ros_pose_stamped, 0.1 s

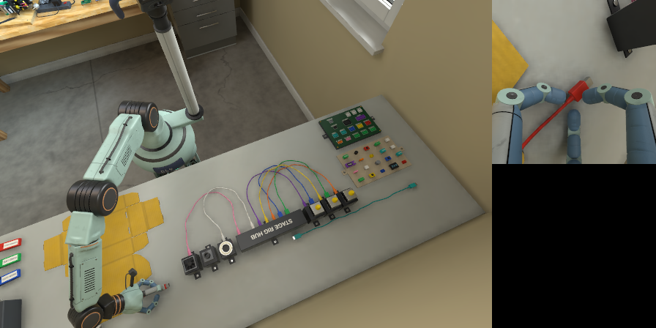R 577 -160 9, -1 58 -81, 86 42 29, 25, tips 0 -20 132, 18 10 133, -18 10 133. Base. Camera 687 201 1019, -42 13 -90, 38 93 -4
pose: {position: {x: 0.5775, y: -0.1598, z: 0.0089}, orientation: {x: -0.471, y: -0.827, z: -0.263, w: 0.156}}
gripper: {position: 0.0252}
thumb: {thumb_x: 0.0000, thumb_y: -0.0203, thumb_z: 0.1322}
index: {index_x: 0.0176, index_y: 0.0104, index_z: 0.1328}
middle: {middle_x: -0.0182, middle_y: 0.0105, middle_z: 0.1326}
base: {forward: 0.0000, left: 0.0000, turn_left: 0.000}

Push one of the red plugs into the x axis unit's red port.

pose: {position: {x: 0.5774, y: -0.1592, z: 0.0051}, orientation: {x: -0.471, y: -0.827, z: -0.264, w: 0.156}}
gripper: {position: 0.0255}
thumb: {thumb_x: 0.0000, thumb_y: -0.0206, thumb_z: 0.1326}
index: {index_x: 0.0171, index_y: 0.0099, index_z: 0.1327}
middle: {middle_x: -0.0189, middle_y: 0.0107, middle_z: 0.1327}
base: {forward: 0.0000, left: 0.0001, turn_left: 0.000}
